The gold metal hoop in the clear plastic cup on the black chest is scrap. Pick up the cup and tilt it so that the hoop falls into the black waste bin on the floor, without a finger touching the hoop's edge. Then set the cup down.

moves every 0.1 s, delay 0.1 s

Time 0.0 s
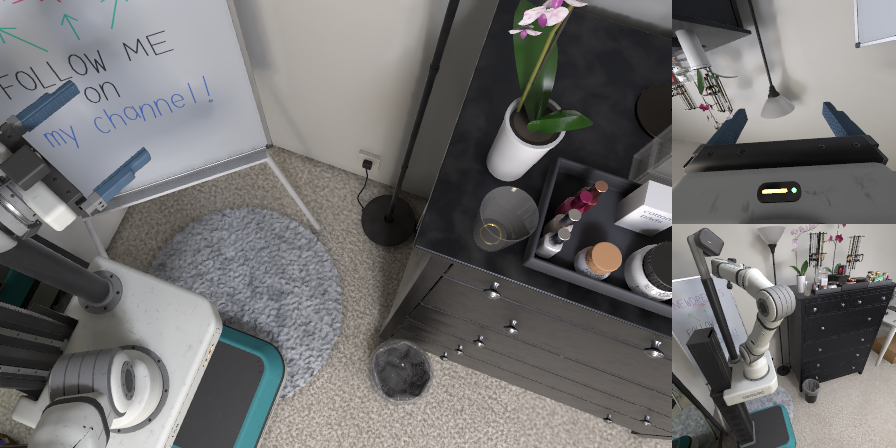C572 R433650331565507575426489566110e407667197

hold
R501500500499500499500
R503501500497500498500
R507502501494499496500
R511502502491499494500
R514503502487499492500
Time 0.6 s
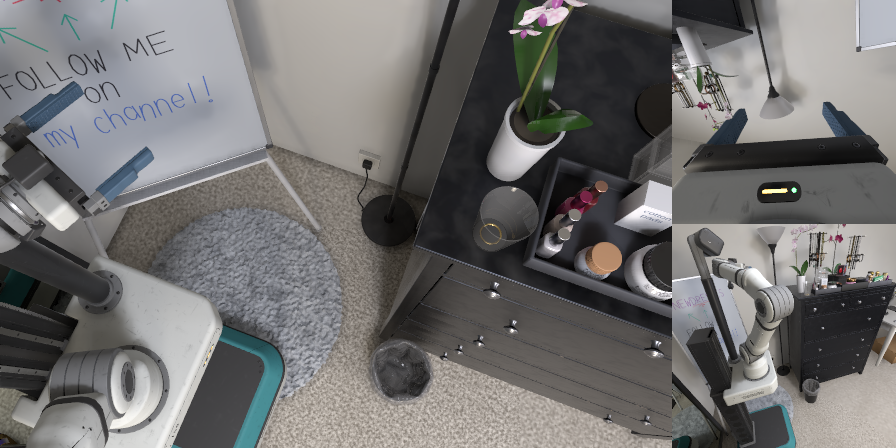C572 R434650331565509575425493566110e404667197

R517504502484499491500
R519505502483498491500
R520506502483498490500
R520506502483497490500
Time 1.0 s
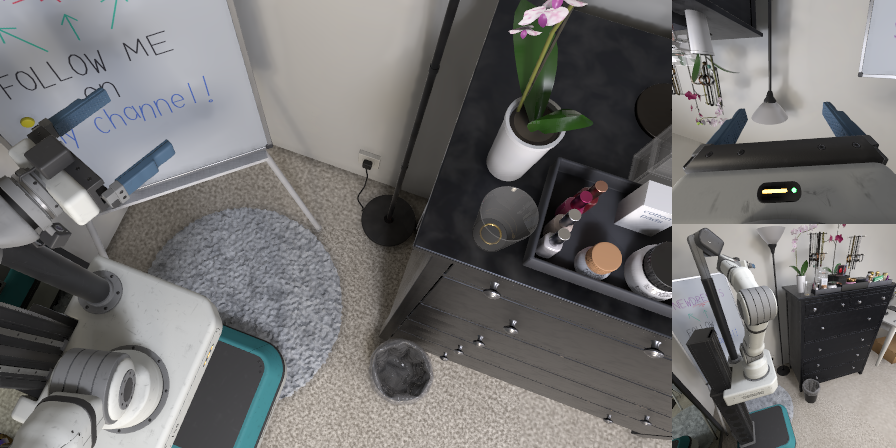C572 R441652332565517574424516563110e390665199

R521506502482497490500
R521506502482497491500
R521506502482498491500
R521506501482497491500
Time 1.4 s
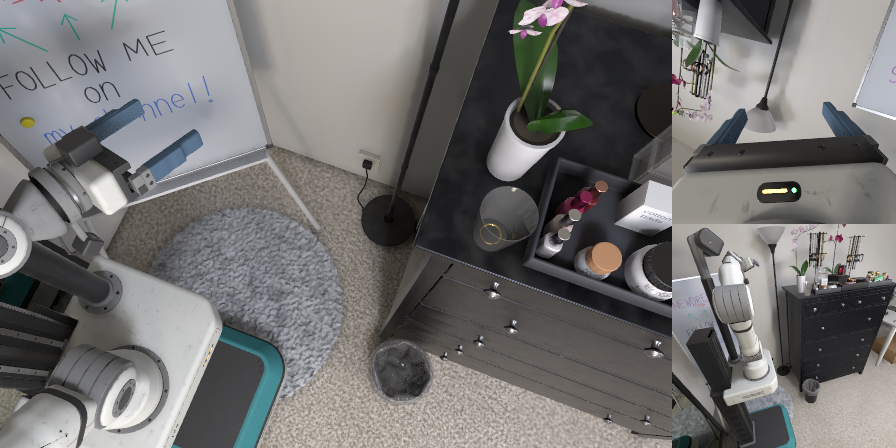C572 R449655333565525572426541553110e378662207

R522506500482497491500
R523507500482497491500
R523507500482496492500
R523507500482496492500
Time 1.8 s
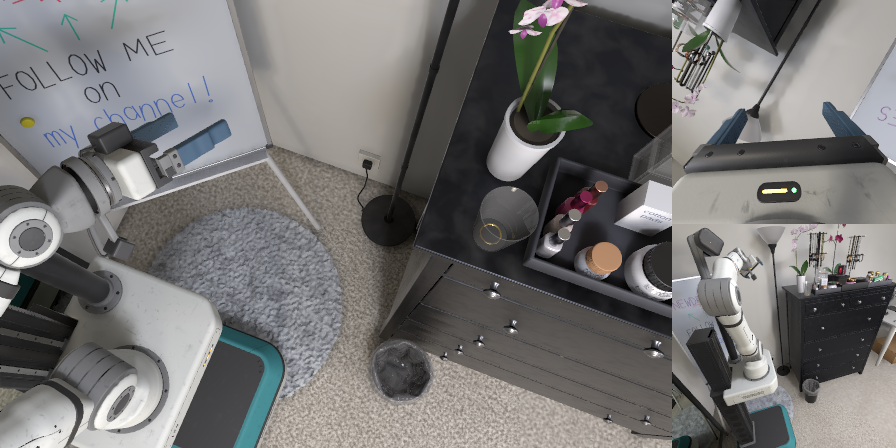C572 R458657334566535567430561537110e373658216

R523506499482496492500
R524507499482496492500
R525507499482496492500
R525507498482495493500
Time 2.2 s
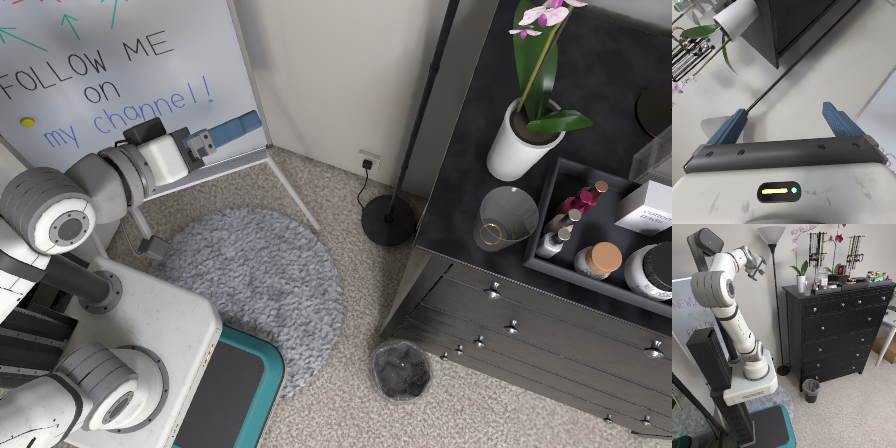C572 R467660334566544561436575515110e373654226

R525507498482495493500
R525507497482495493500
R526508497482495493500
R526507496482495493500
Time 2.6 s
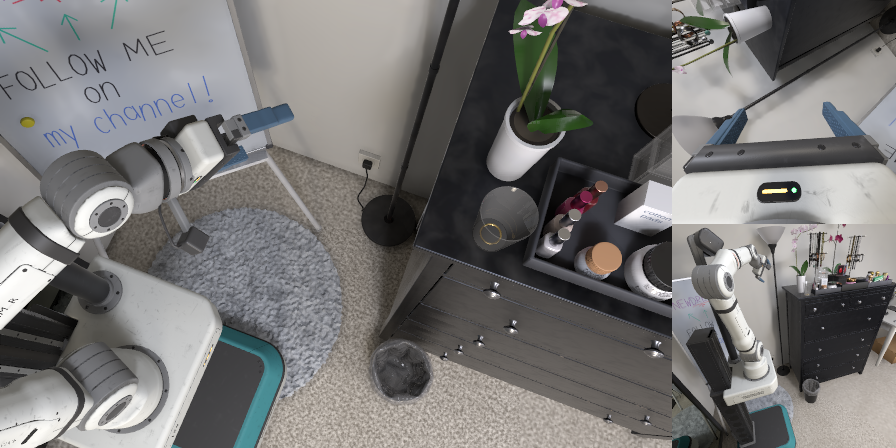C572 R478663333567552554444582490110e376651235

R526507496482495494500
R527507496482495494500
R527508495482494494500
R528508494482494494500
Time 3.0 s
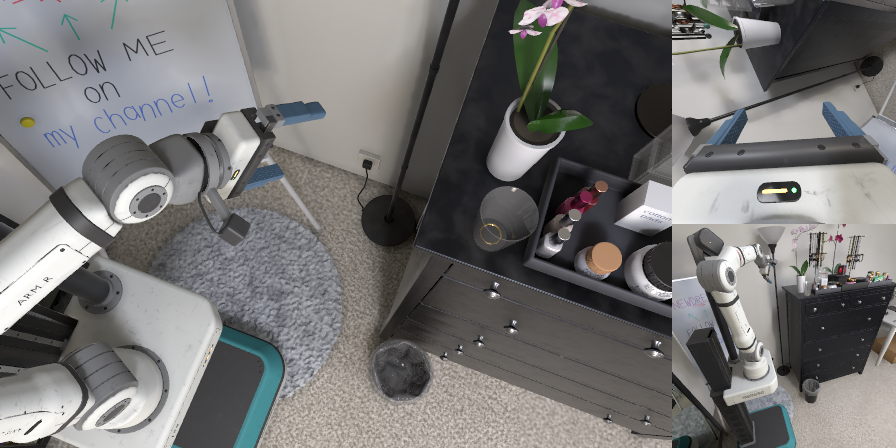C572 R488666332568558545453581465110e381648243

R528508494482494494500
R528508494482494494500
R528508493482494495500
R529507491482494495500
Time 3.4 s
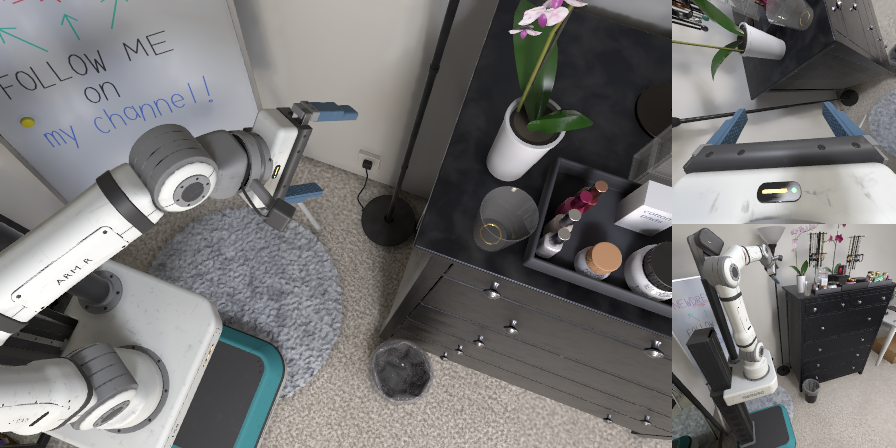C572 R499669330569563537463574444110e388646250

R529508491482493495500
R529508491482493495500
R529508491482493495500
R530509490482493495500
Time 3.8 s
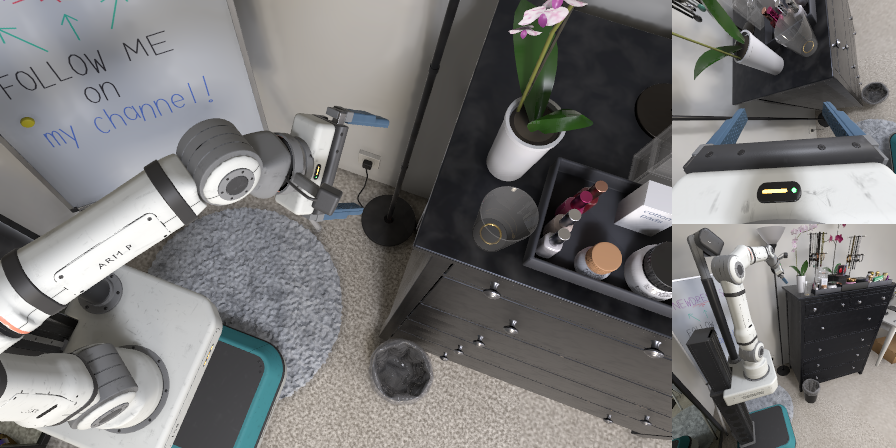C572 R512673326570566526476557421110e396645257

R531509489482492495500
R531509488482492495500
R530508487483492495500
R530508486483492496500
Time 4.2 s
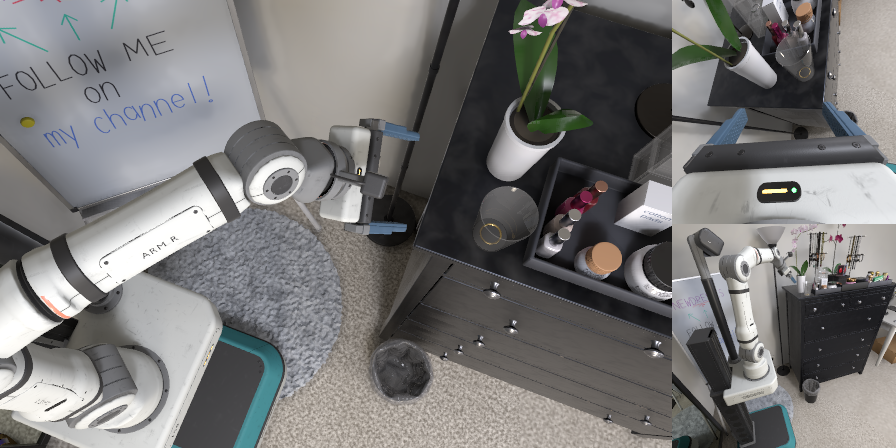C572 R524677322572567517489536407110e404646262

R531509486483492496500
R529508486484493496500
R525508488485493496500
R519505490489495497500
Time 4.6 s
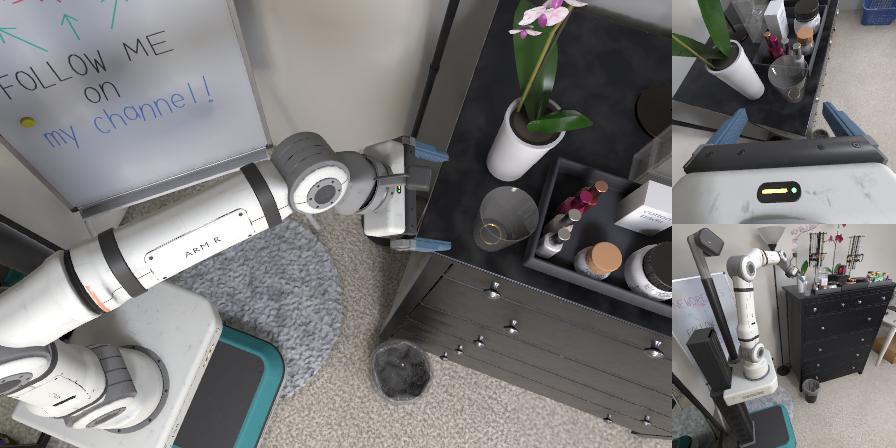C572 R537680316575566510502513401110e411646266

R513503493492496498500
R507502496496498499500
hold
hold
